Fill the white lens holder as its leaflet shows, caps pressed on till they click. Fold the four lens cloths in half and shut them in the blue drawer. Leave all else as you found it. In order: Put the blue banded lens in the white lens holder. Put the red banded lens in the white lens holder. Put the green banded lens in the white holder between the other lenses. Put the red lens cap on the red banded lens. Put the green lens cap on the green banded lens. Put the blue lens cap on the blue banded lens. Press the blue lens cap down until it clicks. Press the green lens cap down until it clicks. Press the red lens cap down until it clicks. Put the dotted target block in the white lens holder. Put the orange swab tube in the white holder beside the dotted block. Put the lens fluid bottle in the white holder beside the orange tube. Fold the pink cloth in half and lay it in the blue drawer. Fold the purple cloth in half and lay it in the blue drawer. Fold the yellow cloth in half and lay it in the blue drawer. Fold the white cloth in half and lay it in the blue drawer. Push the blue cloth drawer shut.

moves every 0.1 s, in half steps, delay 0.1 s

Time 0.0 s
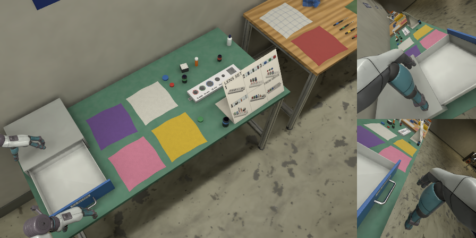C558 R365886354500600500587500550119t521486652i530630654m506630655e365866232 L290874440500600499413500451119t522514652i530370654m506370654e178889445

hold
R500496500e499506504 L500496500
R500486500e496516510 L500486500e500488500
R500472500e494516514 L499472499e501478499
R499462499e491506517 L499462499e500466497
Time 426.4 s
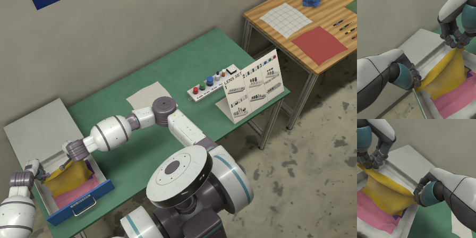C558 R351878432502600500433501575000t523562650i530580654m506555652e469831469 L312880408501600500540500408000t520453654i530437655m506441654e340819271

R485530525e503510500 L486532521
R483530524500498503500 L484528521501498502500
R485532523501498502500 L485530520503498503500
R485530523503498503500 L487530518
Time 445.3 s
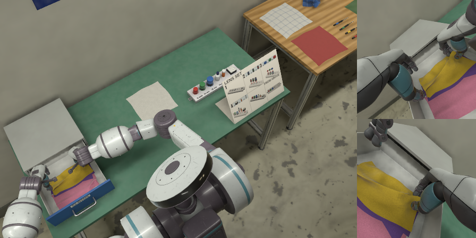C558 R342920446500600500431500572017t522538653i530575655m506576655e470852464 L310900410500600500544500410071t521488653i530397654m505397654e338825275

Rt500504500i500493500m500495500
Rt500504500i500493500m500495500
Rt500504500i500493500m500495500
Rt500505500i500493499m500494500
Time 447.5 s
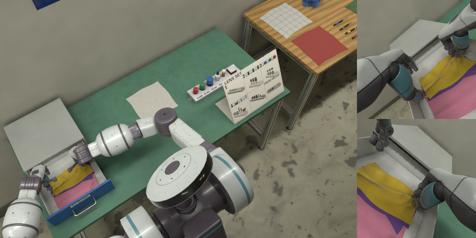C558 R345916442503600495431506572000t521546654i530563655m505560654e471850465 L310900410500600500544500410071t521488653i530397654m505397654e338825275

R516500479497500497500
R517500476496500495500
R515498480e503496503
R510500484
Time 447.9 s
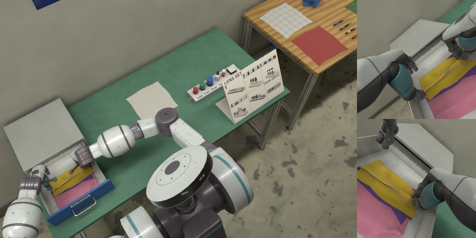C558 R349916438505600493431509572000t521546654i530563655m505560654e473851466 L311900410500600500544500410071t521488653i530397654m505397654e339825275

R507500489499500498500
hold
hold
R500500500
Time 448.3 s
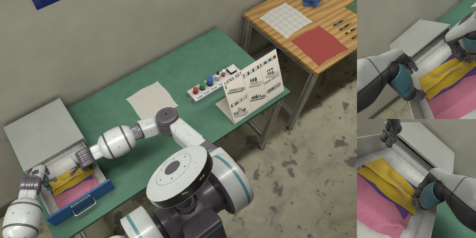C558 R350916435506599492431510572000t521546654i530563655m505560654e473851466 L310900410500600500544500410071t521488653i530397654m505397654e339825275

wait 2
R503508500503500503500
R506514501505500506500
R507518499507500505500
R503514500507500505500
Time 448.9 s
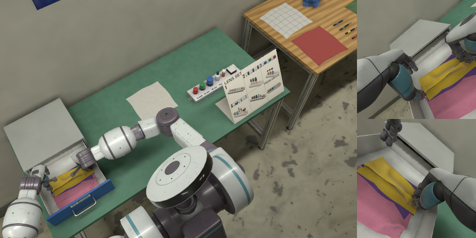C558 R351917435504600493431508572000t521546654i530563655m505560654e474852466 L310900410500600500544500410071t521488653i530397654m505397654e339825275

R501510502508500507500
R500508503508500507500
R498504501505500503500
hold
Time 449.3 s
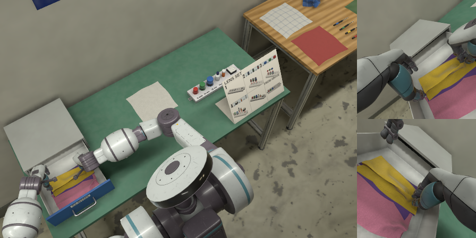C558 R351919436500600499431501572000t521546654i530563655m505560654e475853466 L310900410500600500544500410071t521488653i530397654m505397654e339825275

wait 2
Rt502518494m501497498
Rt501509497i500498499m500505500
Rt500492499i500514501m500521502
Rt500479500i500525501m500526502
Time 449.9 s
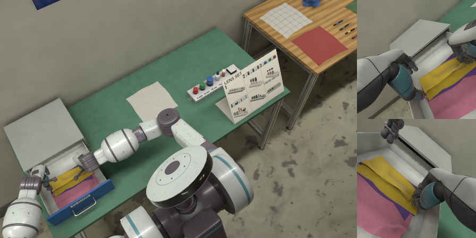C558 R351919436500600499431500572000t521546654i530563655m506561654e475853466 L310900410500600500544500410071t521488653i530397654m505397654e339825275

Rt500476500i499528499m500519501
Rt500484500i500518499m500513499
Rt500495499m500507499
hold
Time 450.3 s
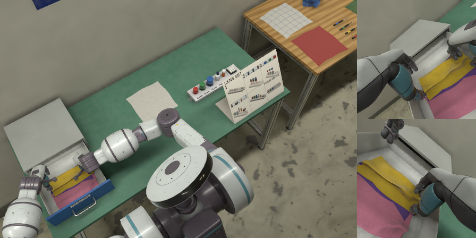C558 R351919436500600499431500572043t521525654i530590655m506586655e475853466 L310900410500600500544500410071t521488653i530397654m505397654e339825275

hold
hold
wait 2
R500500503t500504500i500495500m500496500 L500506500t500495500i500504500m500503500
R497498505t500505500i500494500m500495500 L501512502t500492500i500507500m500507500
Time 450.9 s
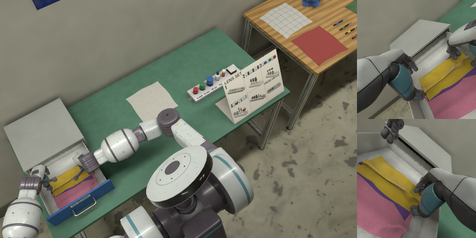C558 R351919436500600499431500572046t521525653i530591655m506591655e475853466 L310900410500600500544500410071t521488653i530397654m505397654e339825275

R493494508499502498500t500505500m500495500 L500522503499500498500t500489500i500510500m500510500
R490492510t500501500m500499500 L500530503t500496500i500505500m500505500
R490494513499500498500t500504500i500496499m500499500e493488501 L500536503497500500500t500497500i500505500m500504500
R490496510499500498500t500499500i500499500m500499500 L501540504t500497500i500503500m500503500
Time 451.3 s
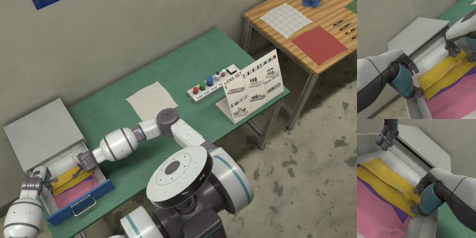C558 R349918438501600499431501573036t521529653i530585655m506586655e474853466 L311905411501600499544499410053t522479653i530406654m505406654e338826276

R493496508499500498500t500501500i500498500 L501540504499502498500
R497500505i500502500 L500542503t500498500m500501500
R497504503t500501500i500501500 L498540501t500493499i500505499m500502500
R499508498 L500542500t500499500i499500500m500499500
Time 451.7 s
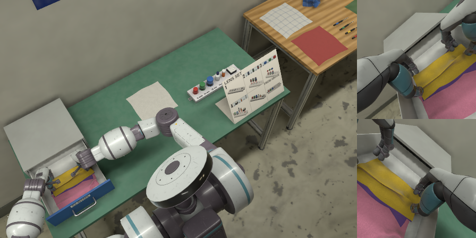C558 R348918440502600498431502573034t521530653i530584655m506585655e473851466 L311913411502600498543497410047t522476653i530409654m506408654e338829279

R502512499 L500540500t500495499i500503500m500502500
R500514500 L500534500t500503501i500498501m500500501e498504510
R500512500 L501524502t500502500
R500508500 L501514502
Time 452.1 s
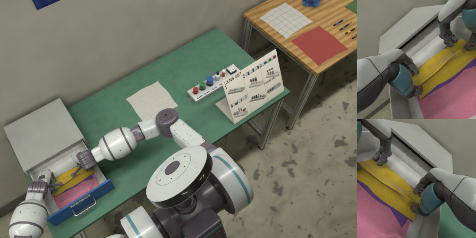C558 R348920439501600498431502573034t521531653i530585655m506585654e473852466 L311921411502600498543497410044t521473653i530410655m506409655e337831281

L500508500t500501500
hold
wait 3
R500502500
R500504500 L500502500
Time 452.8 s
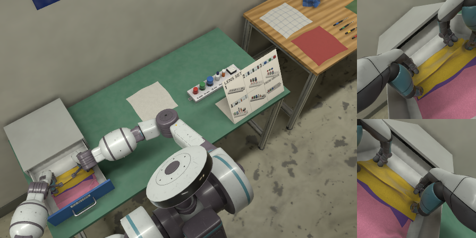C558 R348921439501600498431502573034t521531653i530585655m506585654e473853465 L311922411502600498543498410046t521475653i530409655m506409655e337831281

R500504500 L500504500
R500504500 L500504500
R500504500m500499500 L500504500
R500506500 L500504500
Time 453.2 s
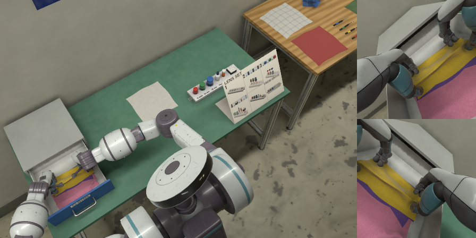C558 R348922439501600498431502573034t521531653i530585655m506585654e473853465 L311923411502600498543498410046t521475653i530409655m506409655e337831281

L500506500
hold
R500502500 L500504500
L500504500
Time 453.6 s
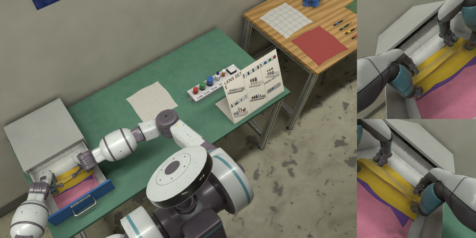C558 R348922439501600498431502573034t521531653i530585655m506584654e473854465 L311924411502600498543498410046t521475653i530409655m506409655e337832282

R500504500
Rm500501500 L499504498m500499500
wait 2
L500504500m501499500
hold
Li500499500
hold
R500504500
Rt500500501 Li500499499m499500500
hold
L500506500
hold
Li500501501
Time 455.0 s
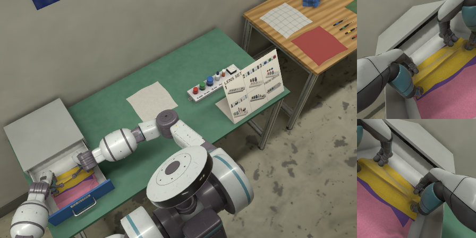C558 R348923439501600498431502573033t521532654i530585655m506585654e473854465 L311924412501600498543498410047t521475653i530408654m506409654e337832282

Rt500499500 L499504498m500499501
hold
R500506500
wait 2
R498506501t500496500i500503500m500503501 L498506501t500503500i500496500m500496501
R497504503t500491500i500506500m500507501 L497506503t500508500i500492500m500491501
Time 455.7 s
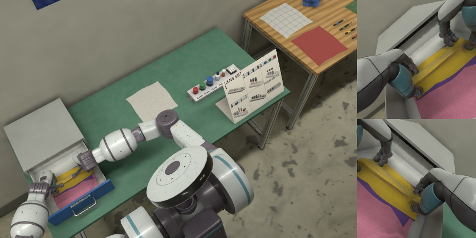C558 R348923439501600498431502573033t521532654i530585655m506585654e473854465 L311924411501600499543498410046t521475653i530409655m506409654e337832282

R497504505t500486499i500510500m500512501 L495504504t500513499i500487499m501486500
R495506507t500483499i500513500m501516500 L495506504t500516500i500484499m501482500
R493506508t500482498i500513499m501519499 L495506507t500511500i500487499m501482499
R495504507t500485499i500511500m501516500 L495504507t500505500i500495500m500485499
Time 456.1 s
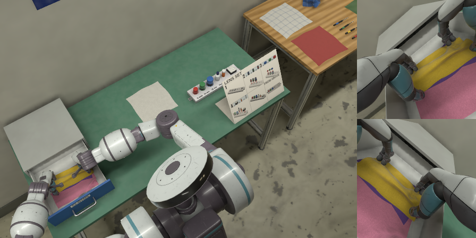C558 R347923440501600498431502573059t521517653i530596655m506597654e473854465 L310924412501600499543498410075t521490653i530394654m507395654e337832282

R495504507t500497500i500507500m500512500 L495504507i500501501m500490500
R495504507t500502501i500501500m499506500 L498504507t500499500m499495501
R497506505t500509501i500494500m499497501 L498504507m499499501
R498506507t500502501i500499500m499499501 L497506505i500502500m499502501
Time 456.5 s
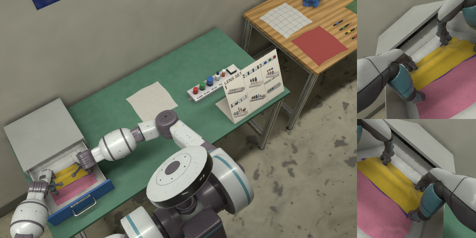C558 R346923441501600499431502572076t521510653i530604654m506609653e472854465 L309924413501600499543498410084t521492653i530392655m506384654e337832283

R496504508t500503500i500498500m500496501 L495506507497500500500i500502500m499503501
R496506508m500495500 L495506507m499503501
Rt500503500i500497500m500500501 Lm499503501
Rt500507500i500494500m500499500 Lm500503501
